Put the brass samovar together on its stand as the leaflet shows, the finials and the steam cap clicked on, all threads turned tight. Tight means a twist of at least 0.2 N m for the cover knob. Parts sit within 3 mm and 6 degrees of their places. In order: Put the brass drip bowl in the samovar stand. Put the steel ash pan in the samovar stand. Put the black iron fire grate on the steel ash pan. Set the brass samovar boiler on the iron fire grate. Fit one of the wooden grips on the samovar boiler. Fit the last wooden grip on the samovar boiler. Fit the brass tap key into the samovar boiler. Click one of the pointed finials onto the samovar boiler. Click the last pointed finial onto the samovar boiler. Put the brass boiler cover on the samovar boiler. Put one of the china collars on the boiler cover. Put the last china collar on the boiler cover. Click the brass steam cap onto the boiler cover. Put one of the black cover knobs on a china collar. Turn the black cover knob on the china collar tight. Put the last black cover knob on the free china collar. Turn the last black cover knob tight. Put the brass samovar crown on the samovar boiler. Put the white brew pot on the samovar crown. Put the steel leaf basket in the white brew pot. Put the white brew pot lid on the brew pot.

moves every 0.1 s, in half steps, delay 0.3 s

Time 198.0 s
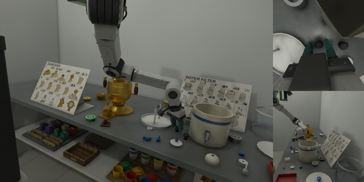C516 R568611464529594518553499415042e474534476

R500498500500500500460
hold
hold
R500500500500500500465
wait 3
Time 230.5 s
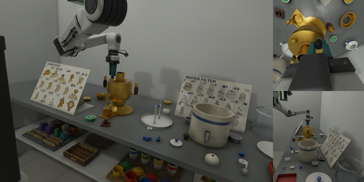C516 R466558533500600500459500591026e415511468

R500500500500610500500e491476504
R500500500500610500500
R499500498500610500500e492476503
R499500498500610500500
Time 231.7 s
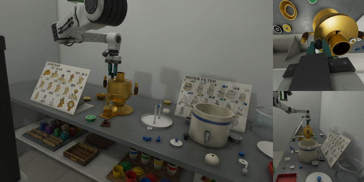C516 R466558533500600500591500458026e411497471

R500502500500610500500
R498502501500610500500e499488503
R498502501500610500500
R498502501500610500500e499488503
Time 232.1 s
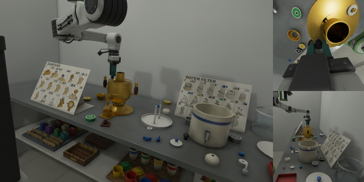C516 R466558533500600500532500405026e411494472

R500502500500610500500
R500502500500610500500e499486503
R498502501500610500500
R498502501500610500500
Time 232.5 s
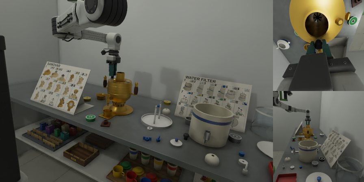C516 R466558533500600500453500412026e411491472

R498502501500610500500e498488501
R500502500500610500500
R500502500500586500500
R500502500500544500500
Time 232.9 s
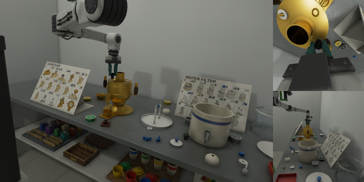C516 R466558533500600500404500473026e410489473

hold
hold
hold
R500502500500500500510
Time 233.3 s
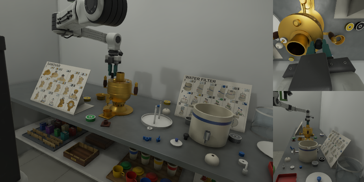C516 R466558533500600500405500531026e410487473

R500502500500500500506
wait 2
R500500500
hold
R500498500500474500500
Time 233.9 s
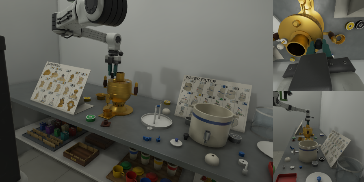C516 R466558533500600500405500533030e410487473

R500498500500432500500e500500500
R500500500500402500500
R500500500500390500500
R502500499500390500500e502512499
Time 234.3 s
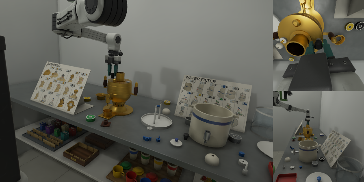C516 R466558533500600500403500526032e410488473

R502498499500390500500
R500500500500390500500e502510499
R499500498500390500500
R500498500500390500500e503510501
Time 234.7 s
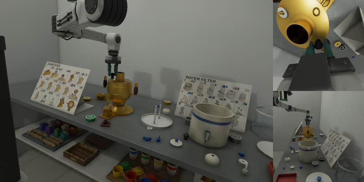C516 R466558533500600500412500452032e410490472

R500500500500390500500
R500500500500390500500e502510499
R499500498500390500500
R500498500500388500500
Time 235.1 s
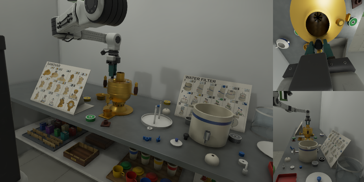C516 R466558533500600500474500403032e410492472

R500500500500388500500e502510499
R500500500498390501500
R500498500500390500500
R502500499500390500500
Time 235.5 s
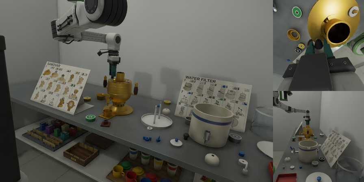C516 R466558533500600500553500415032e411495471

R499500498500390500500e502516496
R500500500500390500500
R500500500500390500500e502514496
R502500499500390500500
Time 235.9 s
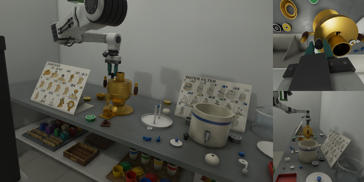C516 R466558533500600500598500480032e411499471

R500498500500390500500
R500500500500390500500e507522495
R500500500500390500500
R500498500500390500500e507520495
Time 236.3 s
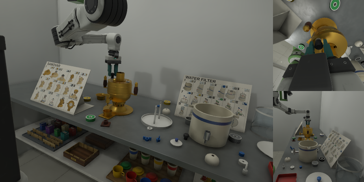C516 R466558533500600500582500558032e412502470

R499500498500390500500
R502500499500390500500e507522495
R502500499500390500500
R500498500500414500500
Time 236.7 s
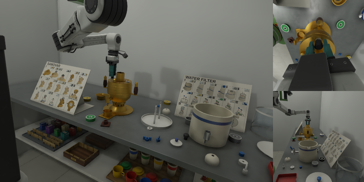C516 R466558533500600500515500599032e414507469

R500498500501456502500
hold
R500500500500500500500
R499500498500502500468
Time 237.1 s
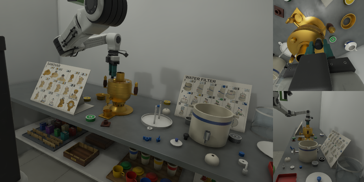C516 R466558533500600500443500582032e416512468

hold
hold
hold
hold
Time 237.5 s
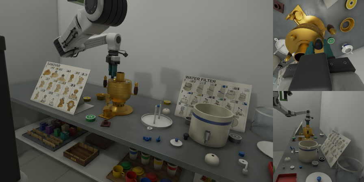C516 R466558533500600500439500579032e416512468

hold
R500500500500522500500
R500500500500562500500e492482503
R500500500500592500500
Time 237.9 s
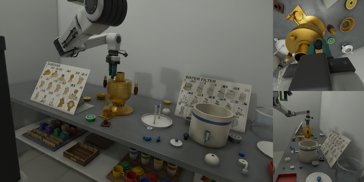C516 R466558533500600500439500579026e416512468

R500500500500602500500e489474505
R502502499500602500500
R502502499500602500500e495478506
R502502499500602500500
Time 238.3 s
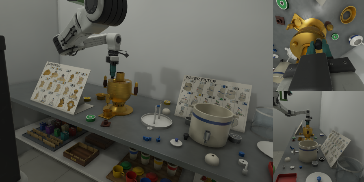C516 R466559533500600500474500597026e415509469

R500502500500602500500e493478505
R499504498500602500500
R501504497500602500500
R501504497500602500500e495480503
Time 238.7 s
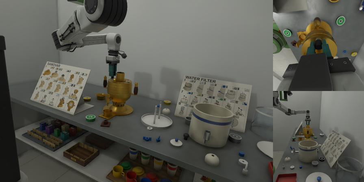C516 R466559533500600500547500588026e413505469

R502506499500602500500
R499506498500602500500
R499506498501602502500
R499506498501602502500e498484504
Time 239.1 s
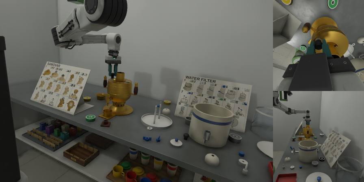C516 R466559533500600500595500532026e412500470

R499508498500602500500
R499508498498602501500
R499508498499602503500e501488504
R499508498501596502500e497484502
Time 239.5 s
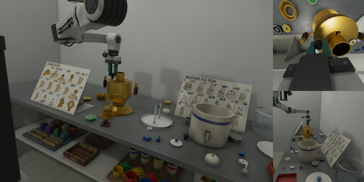C516 R466559533500600500591500459026e411497471

R499508498500586500500e499490503
R499508498500580500500e498492501
R499508498500578500500
R499508498501576502500
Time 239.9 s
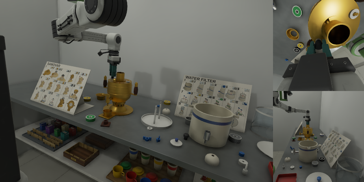C516 R467559533500600500540500408026e411494472

R500508500501576502500
R500506500498562501500
R499506498498532501500
hold
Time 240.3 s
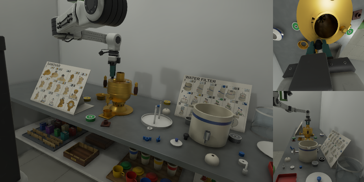C516 R466559532500600501484501401026e410492472

hold
R499502498500500500500
R499498498500498500510
hold
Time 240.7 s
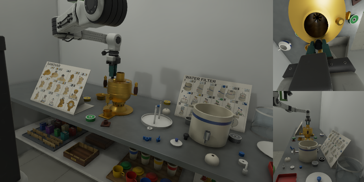C516 R466559533500600500458500409026e411492472

hold
hold
hold
hold
hold
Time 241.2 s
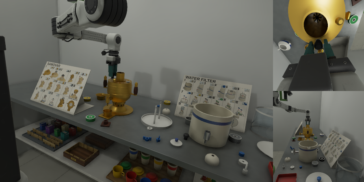C516 R466559532500600500459500409036e410492472

hold
R502476499
R505452497500498500507e494468502
R519436482499494498500e497474502
R540432466498492497500
R560446447497488495500
R576468434497486492500
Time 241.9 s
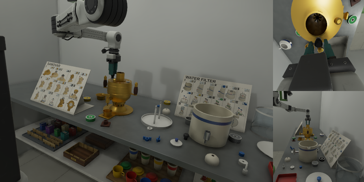C516 R467554532500600500460500408036e410489472

R584492428497486492500
R586506427497486492500e518520512
R586522427497486492500e526522516
R582534429497484492500
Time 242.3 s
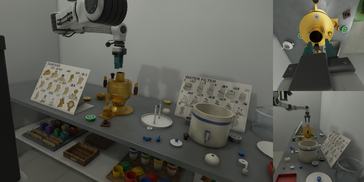C516 R479543522504600499467501405043e410487473

R581540430497486492500
R579542431497486492500e537564508
R579544431498486494500
R580546433498486494500
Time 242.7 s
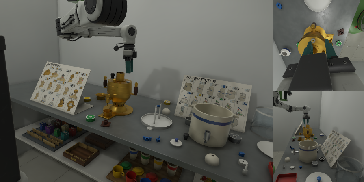C516 R497547507509600498478501402043e415493476

R580546433500486493500
R579544431499486491500
R579544431500486493500
R580544433500486493500e563548508
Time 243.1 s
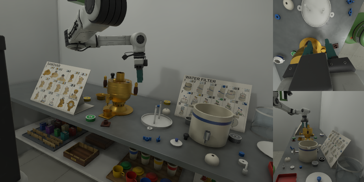C516 R514557492514599498488500401043e424505478

R579544431500486493500e566548504
R577544433500484493500e568552497
R577546433500486493500e571554490
R579550434502486492500e572554485
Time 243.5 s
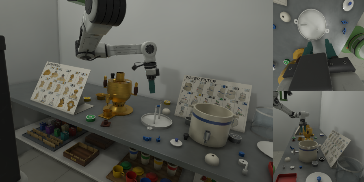C516 R531566478519598500499500400043e437516480

R575554436502486492500
R574556438502486492500
R573558440502486492500
R571562441502486492500
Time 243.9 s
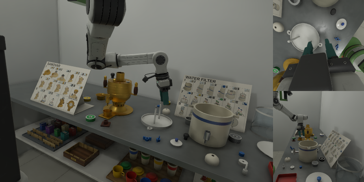C516 R550578462525597503511500401043e456530477

R565566446502484492500
R553568454503486493500
R532562473501490494500
R514550488502492496500e505518479
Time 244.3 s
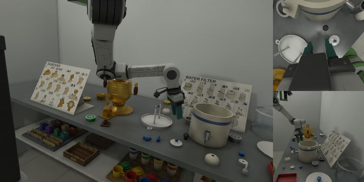C516 R563589451529595506520500402043e467539471

R502526499
R500508500
hold
hold
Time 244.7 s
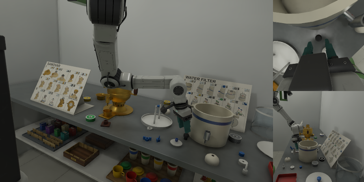C516 R571603444532594510529500404043e473546464

hold
hold
R499500503
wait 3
R514504503499500498500
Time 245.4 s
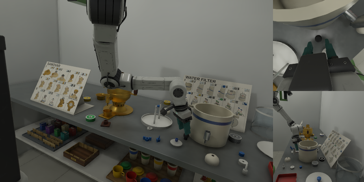C516 R571604444532594510529500404043e473546463

R525510505
R521522503
R508528502
R503528501
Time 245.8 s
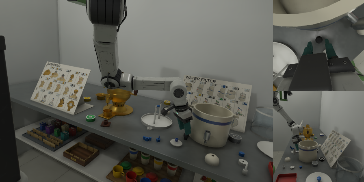C516 R573604445533594510529500404043e473546463

R501520502
R500510500
hold
hold
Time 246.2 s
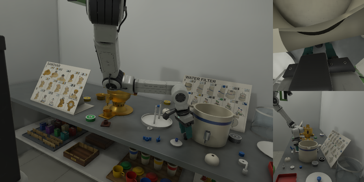C516 R575610445533594510529500404043e475548462

R500500500500500500460
R500500500500500500460
R500498500500500500460
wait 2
R500500500500500500465
hold
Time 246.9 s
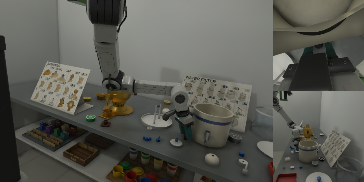C516 R575611445533594510529500404040e475548461

hold
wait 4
R500482500
R500460500
R500430500
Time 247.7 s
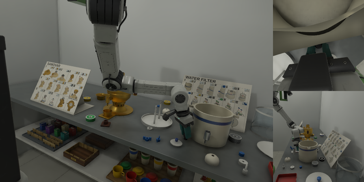C516 R575611445533594510529500404026e475548461

R500410500e509476528
R500396500e517472532
R501392497e521472531
R500392493e526472528
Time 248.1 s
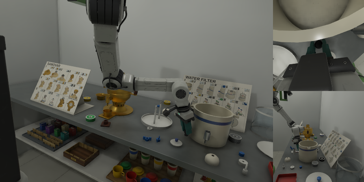C516 R575603445533594510529500404026e475547463

R502394492500504500500e531468527
R501404487500516500500e531462532
R501412484500530500500
R500414483500538500500
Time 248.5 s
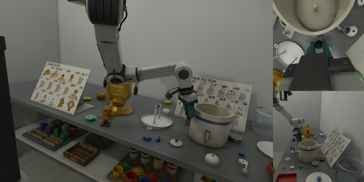C516 R575580445533594510529500404026e480540470

R501414480500538500500
R500416476500538500500
R500418476498538501500
R500416476498538501500
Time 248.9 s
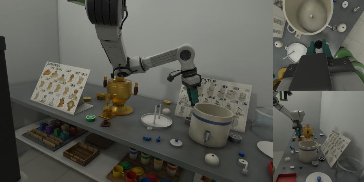C516 R575560442534594504511500401026e486532477

R500416476500538500500e537440526
R500416476500538500500e533418533
R499420477500536500500e530416530
R499432481500530500500e525438519
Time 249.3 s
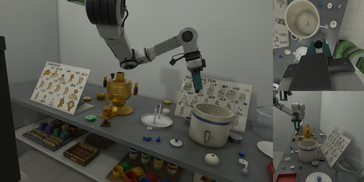C516 R575542437534594494483500401026e493522482

R499450484500524500500
R500472490
R501492497500504500500
hold
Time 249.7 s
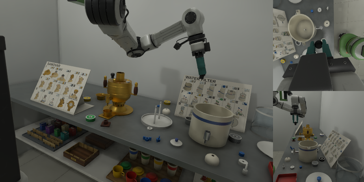C516 R575526432531594486458500409026e500506488

hold
hold
B501504500
B504511500
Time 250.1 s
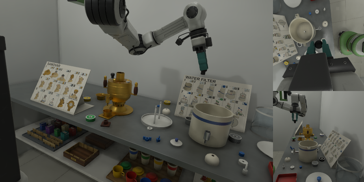C516 R575522431530594484453500412026e501504488

B506519500
B509527500
B511534500
B513541500
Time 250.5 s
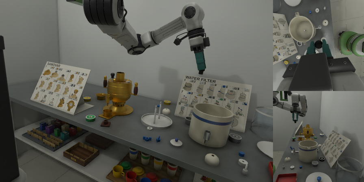C516 R572522434530594484453500412026e500504490

B516548500
B518553500
B519557500
B520561500
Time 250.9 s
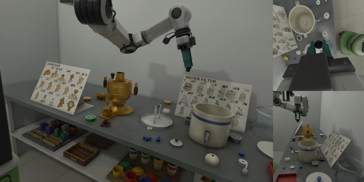C516 R560522446530594484453500412026e489504501

B521564500
B521565500
B521565500
B521564500
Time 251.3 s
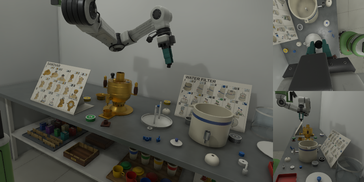C516 R541522466530594484453500412026e470504521

B521562500
B520559500
B518556500
B517551500
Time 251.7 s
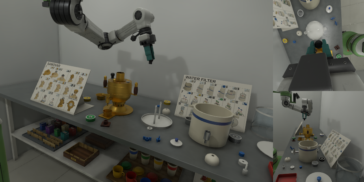C516 R521522488530594484453500412026e449504543

B515545500
B512538500
B510531500
B508524500
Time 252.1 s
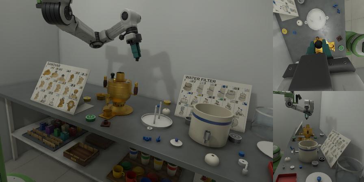C516 R503522506530594484453500412026e431504562

B506516500
B503508500
hold
hold
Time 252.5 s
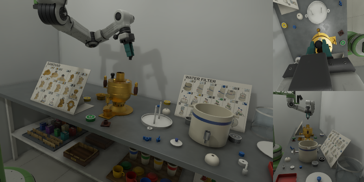C516 R494522516530594484453500412026e421504573

hold
R498518501
R498540501
R497564502
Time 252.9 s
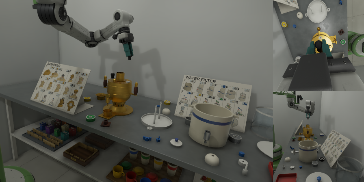C516 R493522517530594484453500412026e420504574

R496578501
R496584501
R497580502
R497562502e473530489
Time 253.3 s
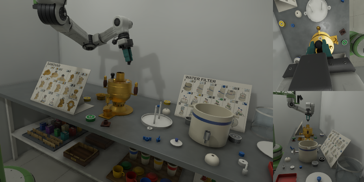C516 R493535517530594484453500412026e415512572

R497542502
R498520501
hold
hold
